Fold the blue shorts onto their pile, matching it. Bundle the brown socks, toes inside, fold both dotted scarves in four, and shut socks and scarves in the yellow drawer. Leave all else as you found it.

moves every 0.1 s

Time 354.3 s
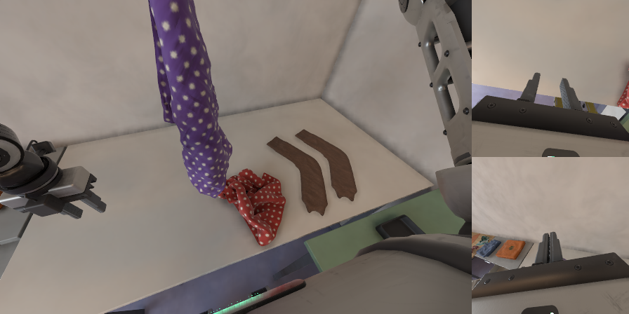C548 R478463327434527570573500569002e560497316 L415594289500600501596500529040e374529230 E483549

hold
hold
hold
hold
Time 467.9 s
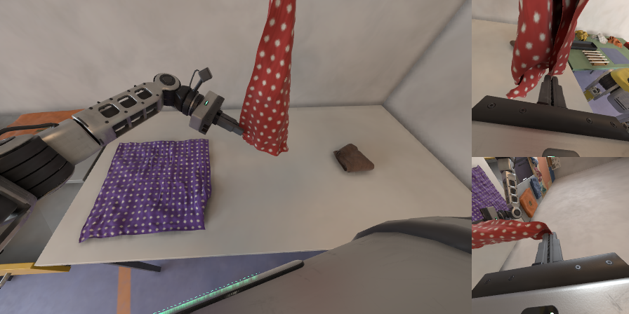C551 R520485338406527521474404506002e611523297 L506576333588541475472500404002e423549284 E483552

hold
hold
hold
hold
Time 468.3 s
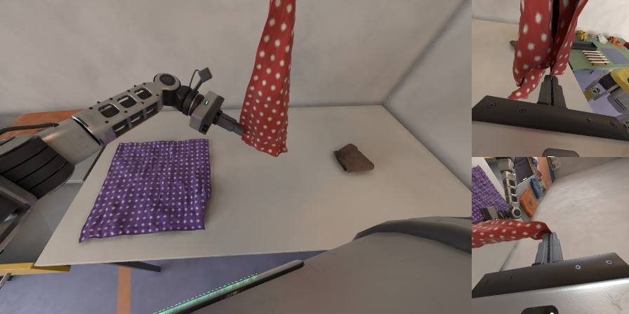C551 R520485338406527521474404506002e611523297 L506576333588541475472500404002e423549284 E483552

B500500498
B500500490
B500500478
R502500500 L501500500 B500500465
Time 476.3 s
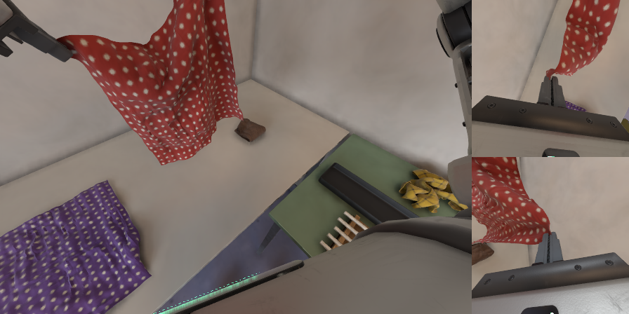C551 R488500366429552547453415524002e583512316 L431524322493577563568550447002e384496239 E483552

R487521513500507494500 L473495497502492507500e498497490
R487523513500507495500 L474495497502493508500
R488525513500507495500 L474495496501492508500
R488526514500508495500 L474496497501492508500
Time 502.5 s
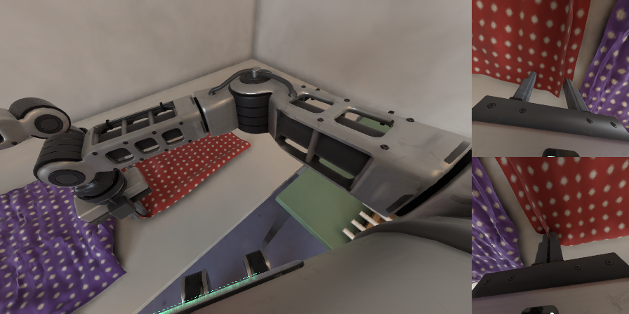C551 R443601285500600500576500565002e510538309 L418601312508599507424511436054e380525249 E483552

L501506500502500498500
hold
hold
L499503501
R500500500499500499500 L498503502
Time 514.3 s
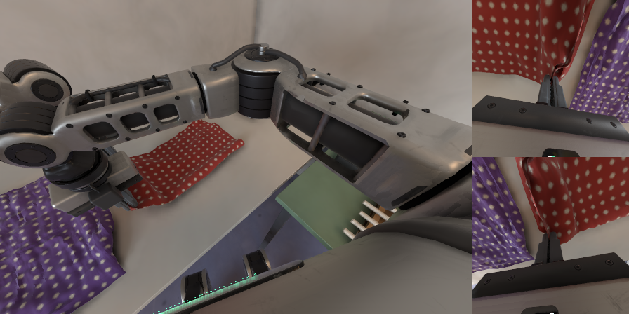C551 R443588286499600502576500565002e511531311 L421587316498600502423500436003e384518255 E483552

R500498500
L500500500
hold
R500501500 L500501500
R499504499 L499504499
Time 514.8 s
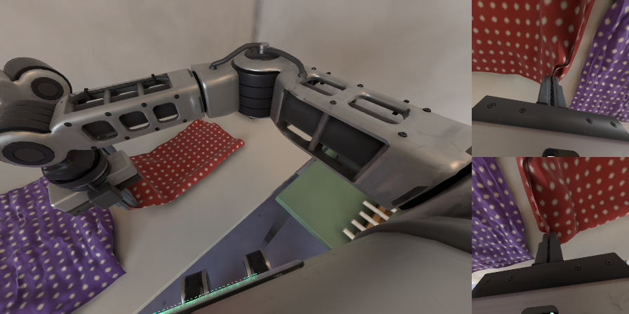C551 R443587285499600502576500565002e511531311 L421587316498600502423500436003e384518255 E483552

R498509498 L499508499
R496516497499500500500 L499513499500500499500
R495520496499500499500 L498517499499500499500
R495521496499500499500 L497518498
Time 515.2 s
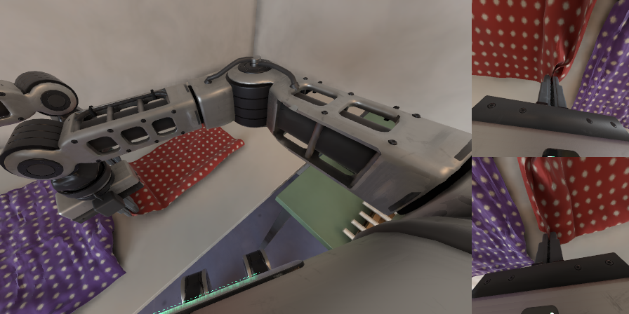C551 R441593284500600501576500565002e509534309 L420592315499600501423500436003e384520255 E483552

R496519496 L498516498499500499500
R497515497499500500500 L499513499
R498510498 L500509500
R499505499
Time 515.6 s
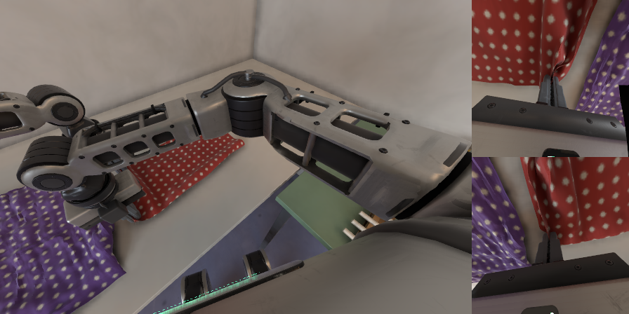C551 R440600283500600500576500565002e507538307 L420598315500600500423500436003e384523255 E483552

L500501500
hold
hold
R500500500500500500522
hold
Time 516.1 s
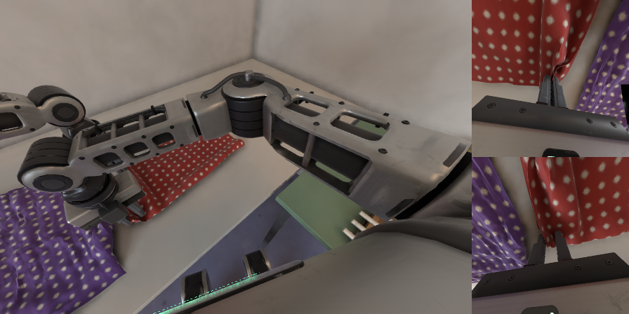C551 R440600283500600500576500565024e507538307 L420598315500600500423500436003e384523255 E483552

hold
hold
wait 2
R500493500
R500485500500500500506
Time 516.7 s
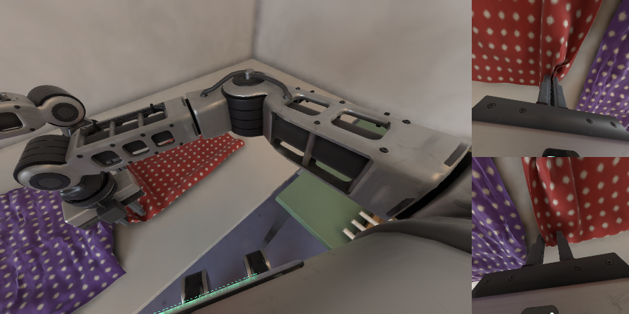C551 R440598283500600500576500565024e507538307 L420598315500600500423500436003e384523255 E483552

R501478501
R502474502500500500506
R504477506501500501500
R506482510502500502500e509485508
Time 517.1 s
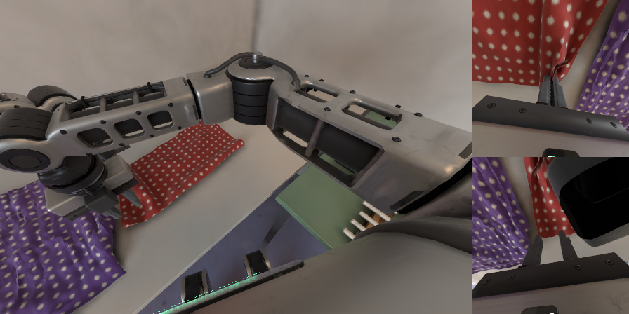C551 R441589285499600501576500565032e509533309 L420598315500600500423500436003e384523255 E483552

R511485517503500502500e514486511
R515486524503500502505
R519488530503500503500
R521489535503500503500
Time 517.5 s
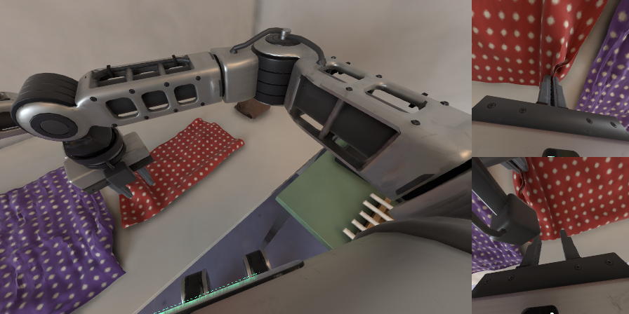C551 R448582296495600506576500565037e517528315 L420598315500600500423500436003e384523255 E483552

R523490538503500502500
R524491540504500502504
R524493542504500502500
R523494543503500503500
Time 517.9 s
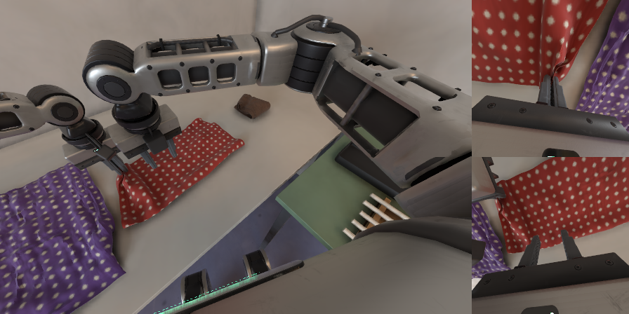C551 R458579313491599511576500565041e532526321 L420598315500600501423501436003e384523255 E483552

R521496541503500503500
R520497539503500502503
R516499537503500502500e524498504
R512500536504500503500e519497502
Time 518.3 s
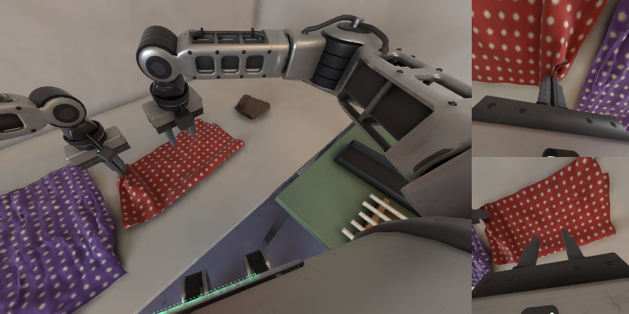C551 R466579330487598515576500565044e544527324 L420599315500600500423500436003e384524255 E483552

R510502536504500503500 Le501499501
R509502536504500503500
R506501537504500503500 L500498501500500500500
R505505537504500503500
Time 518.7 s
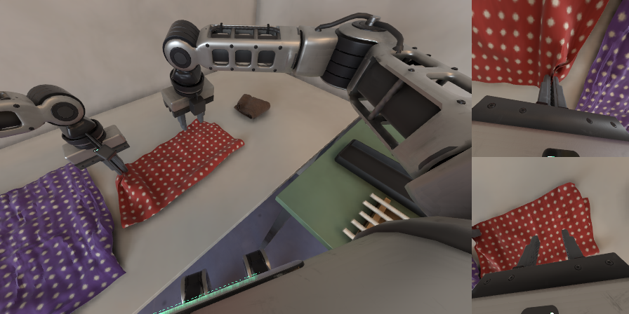C551 R469578344483596520576500565044e550526324 L420598315500600500423500436003e384522256 E483552

R503506539504500503500
R503507539504500503500
R501508540504501503500
R499508540504501503500
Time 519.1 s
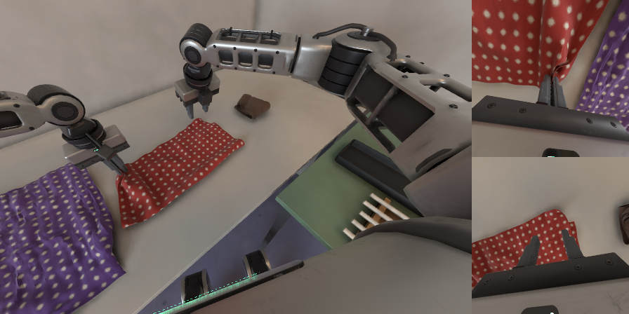C551 R470582363478594526577500564044e550530324 L420598315500600500423500436003e384522256 E483552

R498509535503500503500
R499508529503500502500
R499506522502500502500
R498504515502500501500
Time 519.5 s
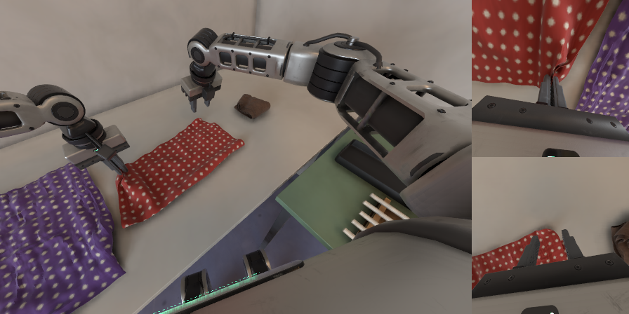C551 R470585375475593529576500565044e547533324 L420598315500600500423500436003e384522256 E483552

R499502507
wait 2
R500500500
hold
R499503499
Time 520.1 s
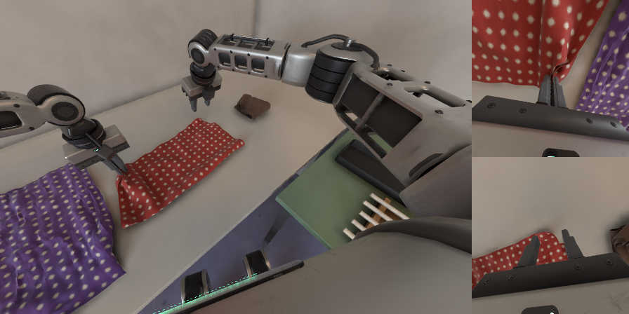C551 R469585376476592530577499564044e546533324 L420598315500600500423500436003e384522256 E483552

R497508497e498499500
R494514494499500500500e496503499
R493519493
R494524493499500499500
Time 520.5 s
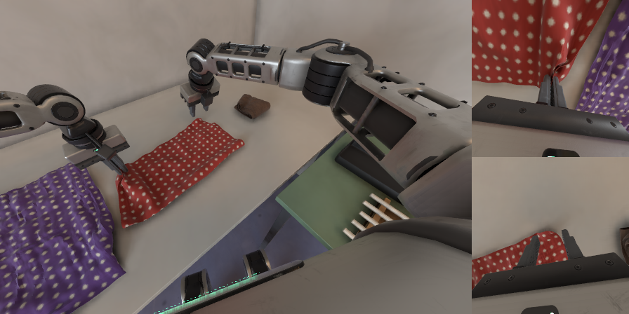C551 R468590374476593529577500564044e544535323 L420598315500600500423500436003e384522256 E483552

R496525495
R497521497
R499517499
R500512500
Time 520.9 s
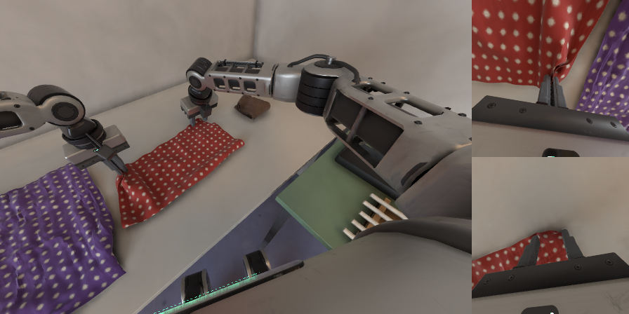C551 R466600372476593529577500564044e542540322 L420598315500600500423500436003e384522256 E483552

R500507500
R500504500
hold
hold
R501504500499500500490
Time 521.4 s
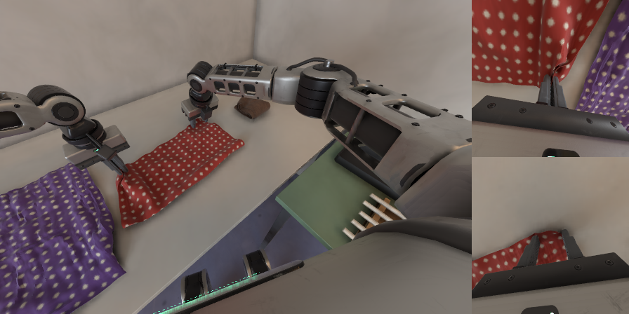C551 R466601373476593529577500564044e542541322 L420598315500600500423500436003e384522256 E483552

hold
hold
hold
R500504500500500499490
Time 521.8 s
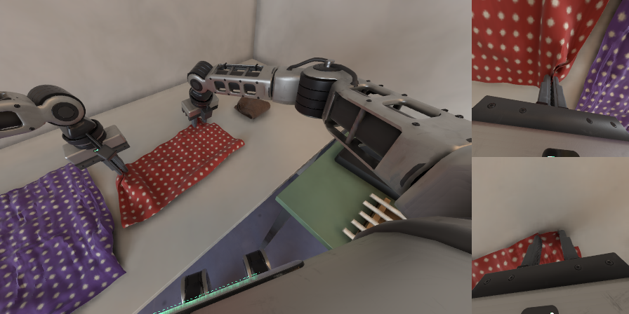C551 R466601373476593529577500564025e542541322 L420598315500600500423500436003e384522256 E483552

R500504500500500499490
hold
R500504500499500500500
R500504500499500500492
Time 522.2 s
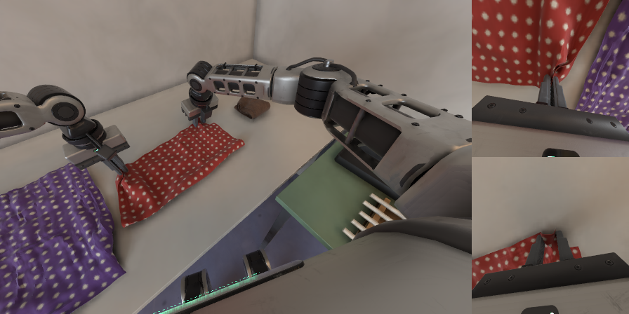C551 R466601373476593528576500564024e541540322 L420598315500600500423500436003e384522256 E483552

hold
hold
R501504499
R501504499500500500492
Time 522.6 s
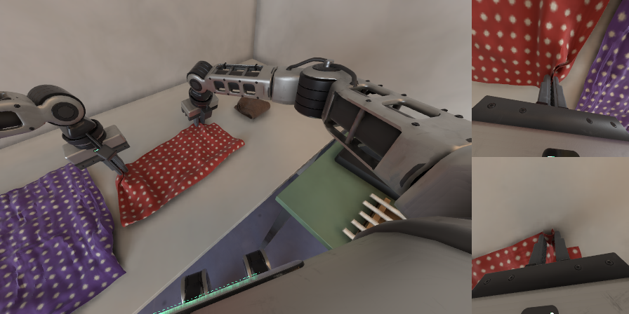C551 R466601372476593528576500564008e542540322 L420598315500600500423500436003e384522256 E483552

hold
hold
hold
R501504500499500499495
hold
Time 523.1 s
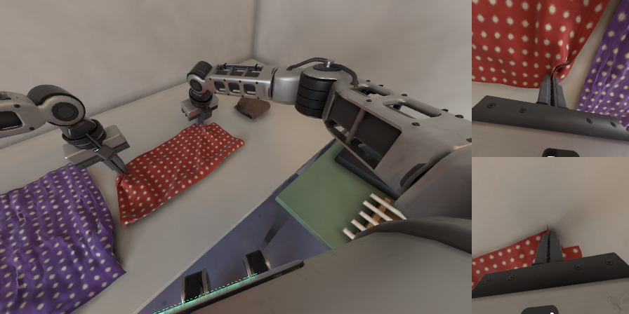C551 R466601372476593529576500565002e542541322 L420598315500600500423500436003e384522256 E483552

hold
hold
R501504500500500500500
hold
hold
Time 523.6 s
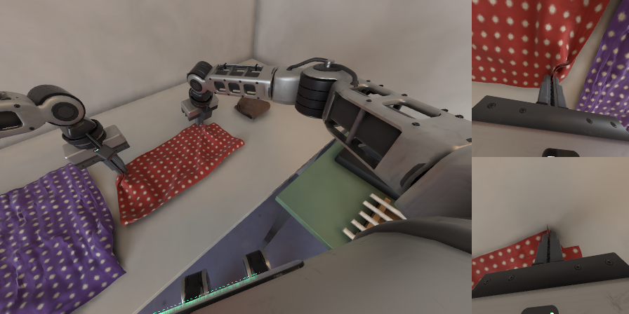C551 R466601372476593529576500565002e542541322 L420598315500600500423500436003e384522256 E483552

R502500500499500499500
R503496500
R504489500498500499500
R506483498498500498500
